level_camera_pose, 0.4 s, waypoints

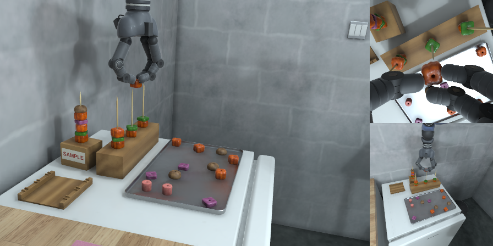R -112 199 940, 1 100 1, 70 -1 72, 10, tips 0 -20 159, 15 21 161, -15 4 158. Base. Camera 419, 2 31 95, 100 -6 0
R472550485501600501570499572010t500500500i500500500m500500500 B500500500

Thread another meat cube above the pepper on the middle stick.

R471550486501600501570499572000t500504498i500493497
